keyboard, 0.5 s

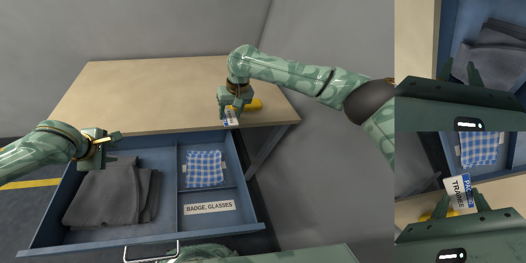R 124 413 405, 0 100 0, -100 0 -9, 54. L -282 438 256, 2 91 42, 9 42 -90, 35. Base. Head -6 52. Camera 1282, 0 79 62, 100 0 0

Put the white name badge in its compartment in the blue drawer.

R> a64 f19 s58 x6
